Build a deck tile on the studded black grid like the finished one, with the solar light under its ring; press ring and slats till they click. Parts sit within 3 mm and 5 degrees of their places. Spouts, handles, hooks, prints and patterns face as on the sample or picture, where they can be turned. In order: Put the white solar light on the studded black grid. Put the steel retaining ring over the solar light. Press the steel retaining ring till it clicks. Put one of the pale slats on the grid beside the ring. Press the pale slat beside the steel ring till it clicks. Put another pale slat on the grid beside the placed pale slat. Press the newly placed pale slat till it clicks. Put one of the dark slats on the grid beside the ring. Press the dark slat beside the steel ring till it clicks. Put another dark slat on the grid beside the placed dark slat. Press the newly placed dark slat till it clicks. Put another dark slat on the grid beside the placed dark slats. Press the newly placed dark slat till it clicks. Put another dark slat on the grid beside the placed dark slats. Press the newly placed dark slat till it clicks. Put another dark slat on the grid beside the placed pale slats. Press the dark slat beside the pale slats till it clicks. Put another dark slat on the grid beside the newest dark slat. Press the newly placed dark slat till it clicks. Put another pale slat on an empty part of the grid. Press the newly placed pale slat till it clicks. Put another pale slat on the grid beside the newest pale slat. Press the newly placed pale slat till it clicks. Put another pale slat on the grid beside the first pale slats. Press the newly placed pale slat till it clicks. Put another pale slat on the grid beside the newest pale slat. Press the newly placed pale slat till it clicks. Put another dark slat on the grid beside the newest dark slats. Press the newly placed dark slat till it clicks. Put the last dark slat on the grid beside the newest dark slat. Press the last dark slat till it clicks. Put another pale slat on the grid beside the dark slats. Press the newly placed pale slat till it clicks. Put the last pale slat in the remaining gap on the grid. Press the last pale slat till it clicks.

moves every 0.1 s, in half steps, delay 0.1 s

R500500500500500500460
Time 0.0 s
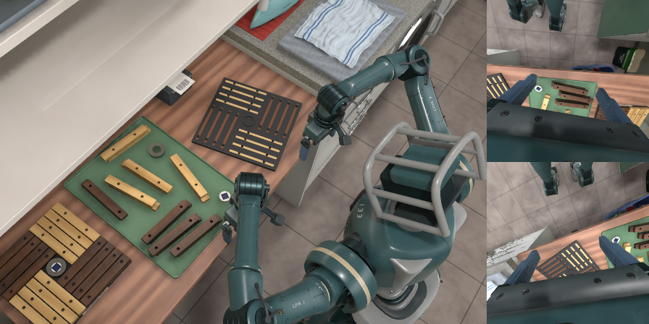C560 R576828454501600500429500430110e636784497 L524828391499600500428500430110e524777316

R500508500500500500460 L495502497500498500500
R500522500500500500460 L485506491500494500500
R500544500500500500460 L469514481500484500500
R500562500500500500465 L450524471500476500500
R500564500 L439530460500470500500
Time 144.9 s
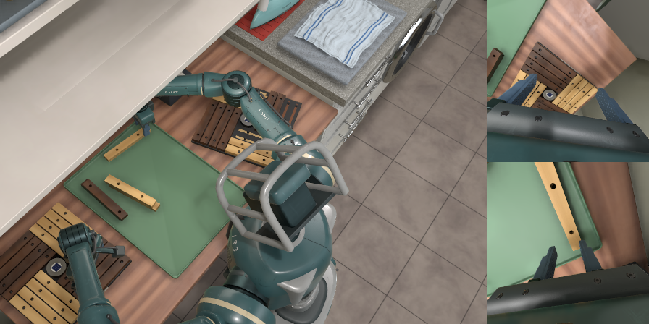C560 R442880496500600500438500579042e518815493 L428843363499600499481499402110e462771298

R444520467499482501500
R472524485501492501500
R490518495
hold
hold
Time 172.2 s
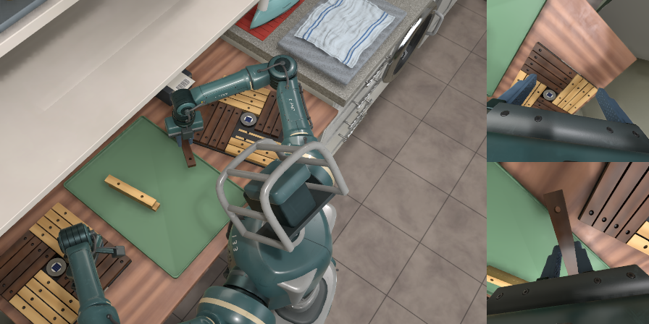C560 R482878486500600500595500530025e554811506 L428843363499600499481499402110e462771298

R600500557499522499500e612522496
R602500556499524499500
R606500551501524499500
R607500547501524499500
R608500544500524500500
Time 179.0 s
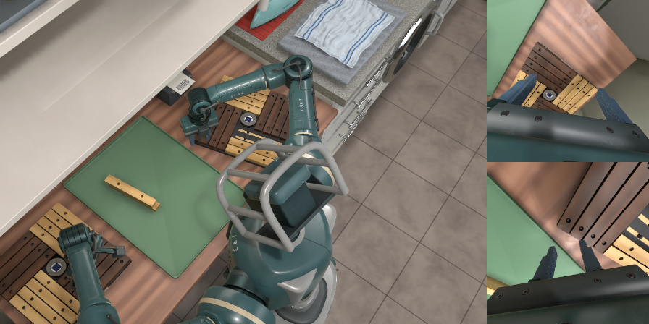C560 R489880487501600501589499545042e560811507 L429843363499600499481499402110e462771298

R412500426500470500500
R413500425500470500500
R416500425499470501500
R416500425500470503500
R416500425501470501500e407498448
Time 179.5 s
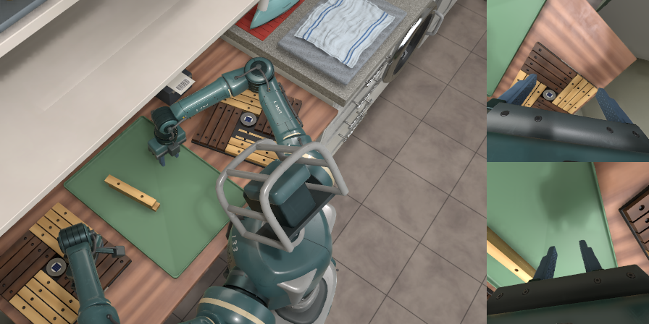C560 R466880468501600500574500568042e532808500 L428843363499600499481499402110e462771298

R416500425500470500500e411498441
R417500427500470500500
R426502433499474501500
R442504447499480501500
R463506466501486501500
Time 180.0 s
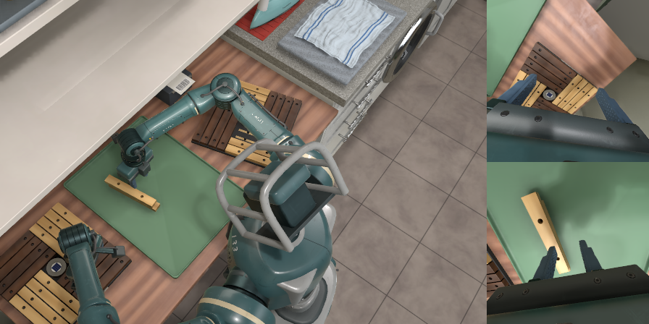C560 R444880448501600500553500585042e509809484 L428843363499600499481499402110e462771298

R482504487501494501500
hold
hold
hold
hold
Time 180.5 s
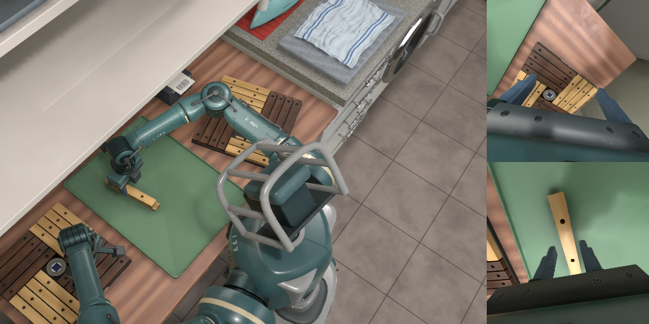C560 R439881444500600500548500588042e504811479 L429843363499600499480499402110e462771298

R500510500
R500522500
R501528501
R501524501
R500516500
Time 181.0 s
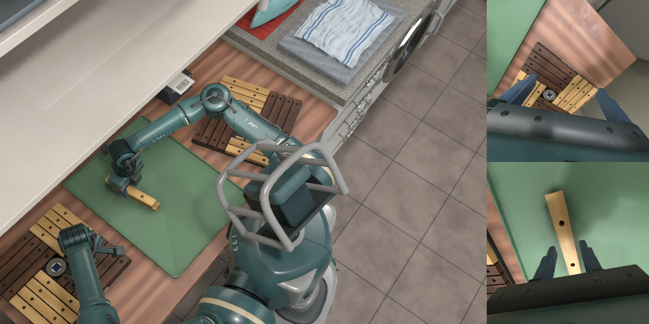C560 R439885444500600500548500588042e504813479 L428843363499600499481499402110e462771298

hold
R500502500
R500500500500498500460
R500500500500498500460
R500500500500500500461
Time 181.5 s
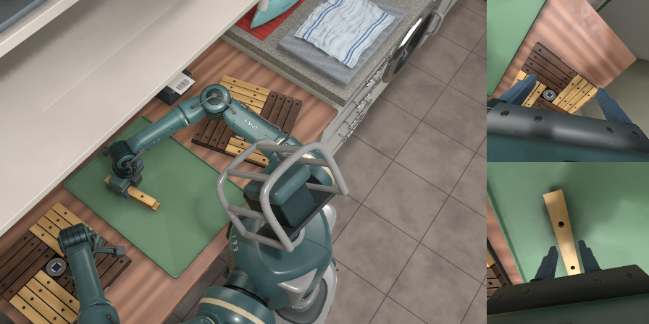C560 R439887444500600500547500588035e504814479 L428843363499600499481499402110e462771298

hold
hold
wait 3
R500486500
R506472503
R529462516
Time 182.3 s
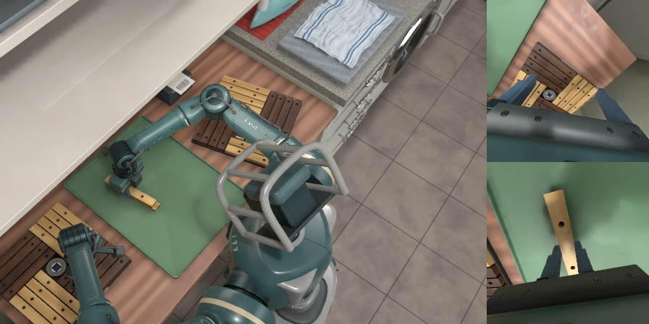C560 R440886444500600500548500588025e504813479 L428843363499600499481499402110e462771298

R557464532500498500500
R581476545500496500500
R595492551499496499500
R602500556499496499500
R600500557500496500500e597492557
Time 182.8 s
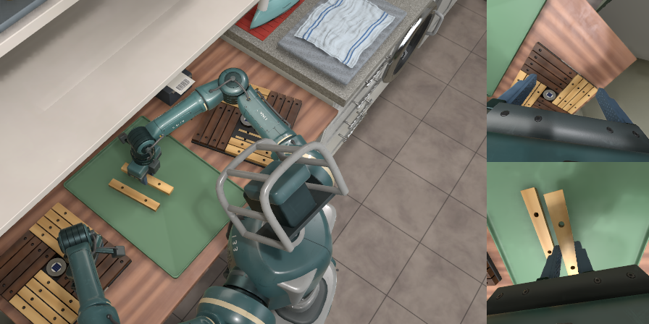C560 R455879453500600500546500589025e518808492 L428843363499600499481499402110e462771298

R603502557501496499500e602494550
R602502556500496497500e606500543
R602502556500496497500
R600500557500496500500
R600500557500496500500
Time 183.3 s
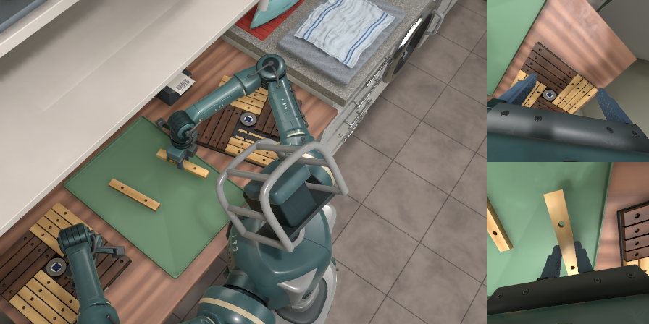C560 R482879467500600500543500590025e546808505 L428843363499600499481499402110e462771298

R600500557501496499500
R602500556500496497500
R602500556500496497500
R600500557500496500500
R600500557500496500500
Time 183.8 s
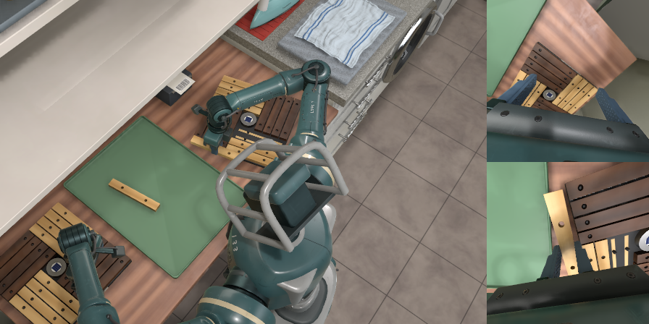C560 R508879482500600500539500592025e579816506 L428843363499600499481499402110e462771298

R602502556501496499500
R600502554501496499500e608544440
R594504554501496499500e590542438
R583508548e571536441
R557516532499498499500
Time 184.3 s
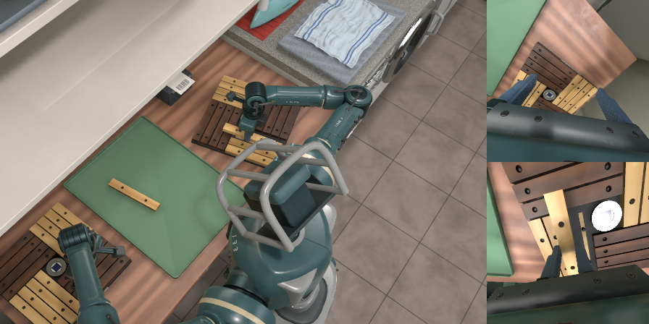C560 R534879497499600500536500593025e609827492 L429843363499600499481499402110e462771298

R529520516
R510514507
R503506503501500499500
hold
hold
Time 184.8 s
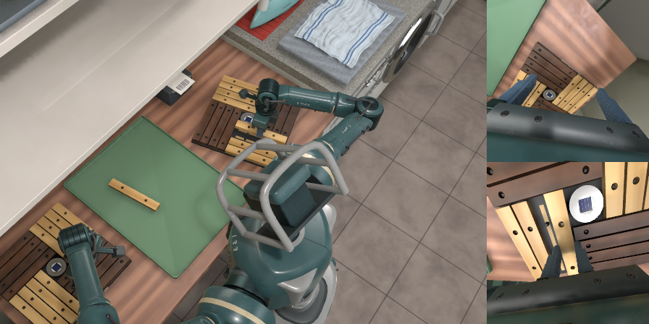C560 R542882501500600500535500594025e616830486 L428843363499600499481499402110e462771298

R497504500
R497510500500498500500
R499514501
R500514500
R500512500
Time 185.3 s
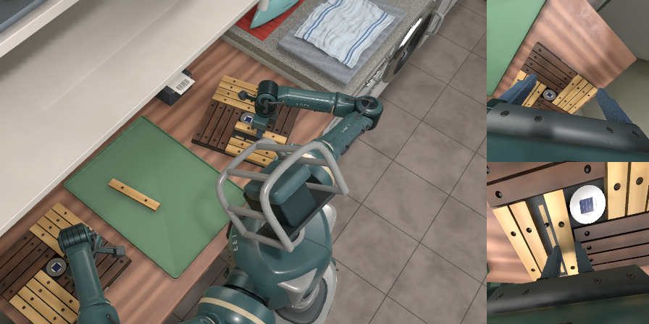C560 R542884501501600500534500594025e615829486 L428843363499600499481499402110e462771298

R500510500
hold
hold
hold
R499500499500500500510
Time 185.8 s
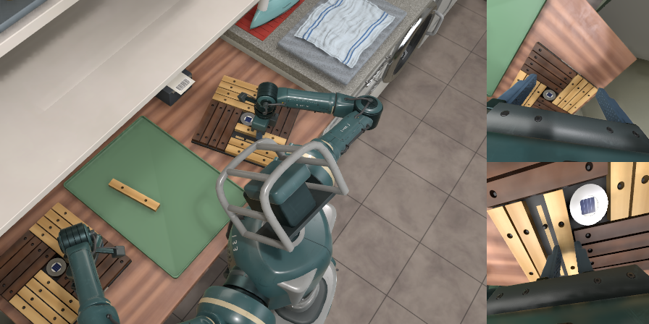C560 R542886501500600500534500594025e615829486 L428843363499600499481499402110e462771298

R499500499500500500508
R500500500
hold
R500498500
R500494500
R500492500500500500480
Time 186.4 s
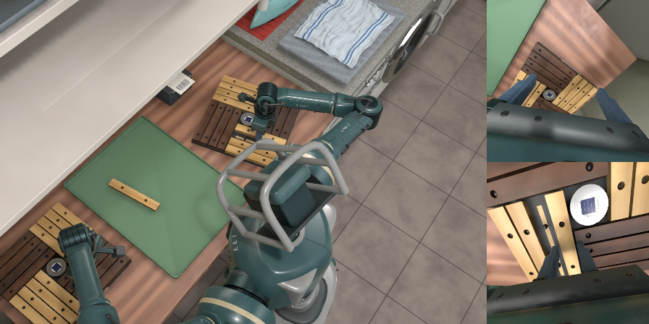C560 R542886501500600500534500594033e615829487 L428843363499600499481499402110e462771298

hold
hold
hold
R500504500
R500510500
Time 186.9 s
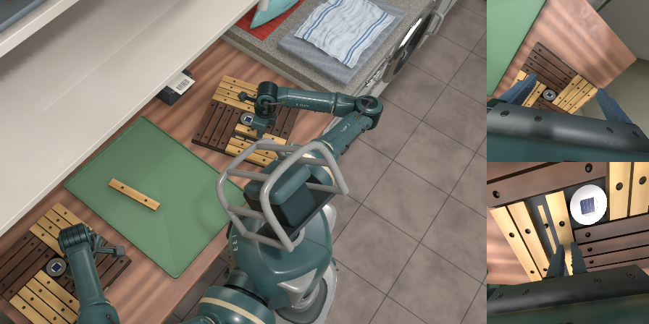C560 R542885501500600500534500594013e615829487 L428843363499600499481499402110e462771298

R500516500
R500520500
R500526500
R500532500
R501534501
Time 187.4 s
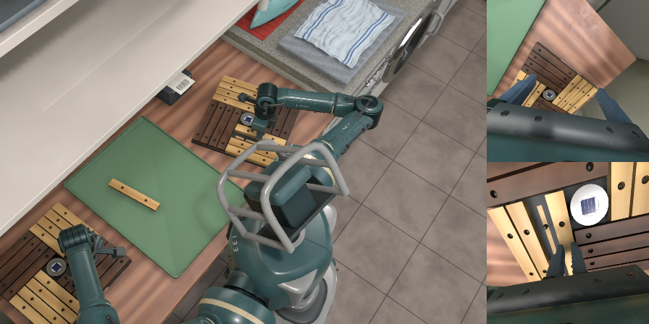C560 R542887501500600501534499594013e615828487 L429843363499600500480500402110e462770298

Re503510497
hold
hold
hold
R500518500
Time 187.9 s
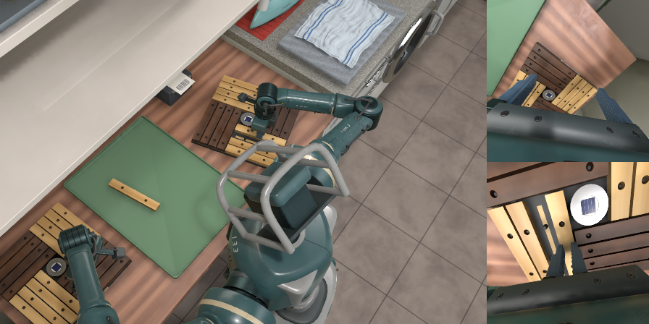C560 R542887501500600501534499594013e615829487 L429844362499600500481500402110e462771298

R496502498
R476480487
R451462472500502503529
R429468457501504501500
R411486449500504500500
